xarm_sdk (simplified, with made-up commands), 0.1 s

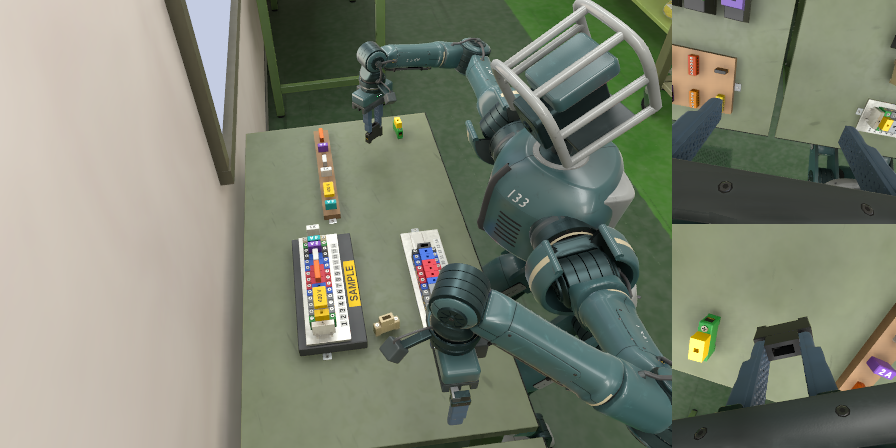R 328 -465 93, 0 -1 -100, 79 62 0, 29. L 337 401 279, 0 -1 -100, -1 -100 1, 110. Base. Camera 481 772 1028, -1 -68 -73, -99 9 -7
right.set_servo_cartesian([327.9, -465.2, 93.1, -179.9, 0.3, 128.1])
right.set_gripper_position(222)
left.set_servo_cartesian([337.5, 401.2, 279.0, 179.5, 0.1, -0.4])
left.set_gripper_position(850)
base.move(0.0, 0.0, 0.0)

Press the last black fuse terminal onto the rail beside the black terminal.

right.set_servo_cartesian([320.2, -412.2, 104.7, -179.7, -0.1, 123.2])
right.set_gripper_position(146)
left.set_servo_cartesian([337.7, 401.4, 279.1, 179.5, 0.1, -0.4])
base.move(0.0, -0.1, 0.0)
